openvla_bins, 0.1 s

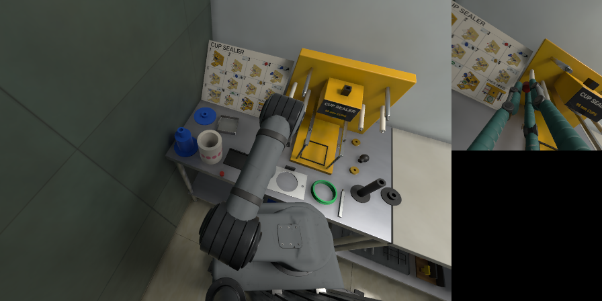R 227 -169 827, 36 -76 54, 30 -45 -84, 19. Base. Head -1 60. Camera 840, 0 -50 -87

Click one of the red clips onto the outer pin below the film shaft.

135 127 132 128 130 130 0 128 128 128 128 128
